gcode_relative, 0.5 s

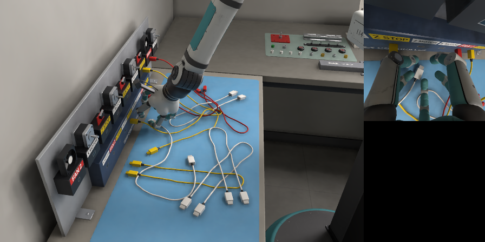R 701 -229 43, 40 -48 -78, -88 -42 -20, 49, tips 0 -32 147, 31 -10 147, 19 26 147, -19 26 147, -31 -10 147. Camera 723 708 688, -10 -80 -59, -99 14 -1

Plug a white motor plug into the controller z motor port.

G91 G1 X-1.5 Y1.2 Z-16.0 A0.0 B0.0 C0.0 S33.7
M100 (thumb) 0.0 9.5 0.0
M100 (index) -9.1 3.4 0.0
M100 (middle) -5.4 -7.5 -0.1
M100 (ring) 4.9 -7.5 -0.3
M100 (little) 8.2 2.4 -0.1
